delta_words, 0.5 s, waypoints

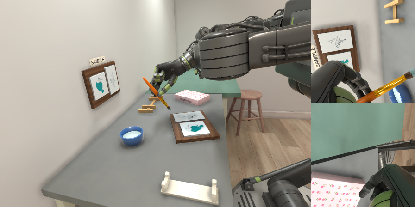R 207 222 889, -59 58 -56, 72 70 -3, 8, tips 15 30 125, 16 63 125, 7 44 75, -10 40 66, -22 39 59. L -15 196 585, -53 57 -63, 77 0 -64, 8, tips 15 -34 125, 24 -56 125, 6 -57 125, -10 -43 56, -22 -42 51. Base. Camera 341, -4 38 93, 99 11 0

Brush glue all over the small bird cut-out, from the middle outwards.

R right 0t500500500i500500500m500500500r500500500l500500500 L left 91 up 6 near 72 close 8t502482494i498510496m500506497r500500500l500500500 B500500500
